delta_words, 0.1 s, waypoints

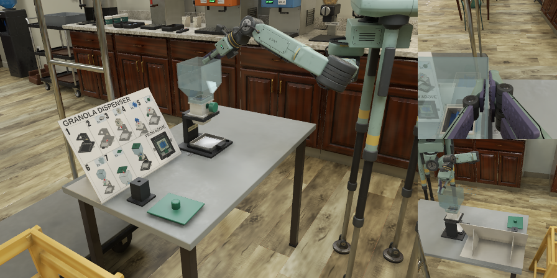R -19 333 1485, -69 57 45, 56 1 83, 5. Base. Camera 686, -2 42 91, 100 4 0

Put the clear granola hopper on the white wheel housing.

R right 1 tipaway 0 open 15 B500501500
